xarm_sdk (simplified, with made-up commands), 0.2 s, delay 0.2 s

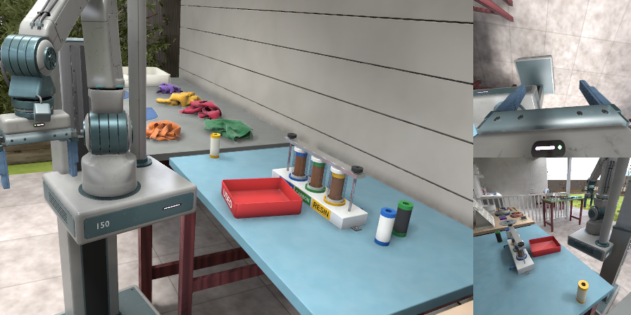R 273 -222 234, 0 0 -100, 0 -100 0, 110. Base. Camera 1054 -397 557, -72 61 -34, 63 78 7
arm.set_servo_cartesian([273.4, -222.1, 234.3, 180.0, -0.2, 0.0])
arm.set_gripper_position(850)
base.move(0.0, 0.0, 0.0)

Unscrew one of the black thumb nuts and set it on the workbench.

arm.set_servo_cartesian([274.9, -222.1, 233.7, 180.0, 0.0, 0.0])
base.move(91.5, 0.1, 0.1)
